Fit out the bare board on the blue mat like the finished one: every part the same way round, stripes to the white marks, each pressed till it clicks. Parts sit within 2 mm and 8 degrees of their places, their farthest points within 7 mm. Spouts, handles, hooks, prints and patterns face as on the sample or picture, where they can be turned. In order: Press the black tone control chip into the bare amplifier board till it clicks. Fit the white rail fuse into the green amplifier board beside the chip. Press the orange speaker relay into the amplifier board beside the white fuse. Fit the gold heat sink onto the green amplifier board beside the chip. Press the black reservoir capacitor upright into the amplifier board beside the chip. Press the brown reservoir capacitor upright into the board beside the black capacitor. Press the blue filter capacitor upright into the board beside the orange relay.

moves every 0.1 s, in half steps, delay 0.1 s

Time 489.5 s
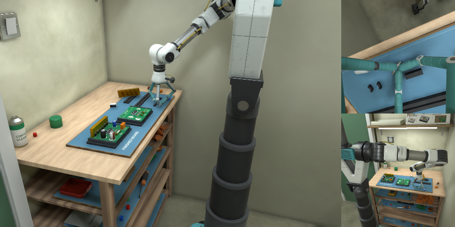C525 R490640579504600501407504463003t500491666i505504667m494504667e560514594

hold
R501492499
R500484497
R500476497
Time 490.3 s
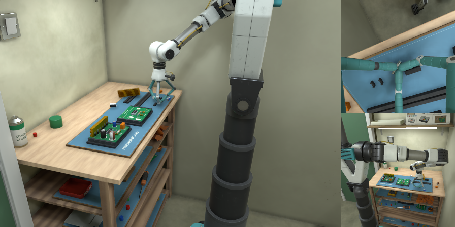C525 R490637579504600501407504463003t500491666i505504667m494504667e562512594

hold
R493488482501506501500e500510500
R484480460501516501500e494510500
R471474433501528501500e479514498
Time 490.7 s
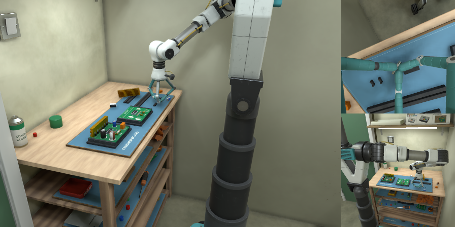C525 R489636578504600502406504465003t500491666i505504667m494504667e562513594

R460472413500536503500e463510497
R454472400500542503500
R452472396501544504500
R452472393500546503500
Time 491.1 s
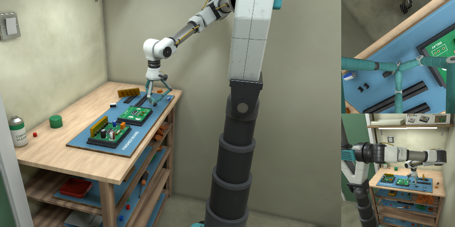C525 R483631564503600501401503486003t500491666i505504667m494504667e557515594

R454474392500546503500
R452474396499544504500
R455478402499542504500
R463492419499536504500e445518481
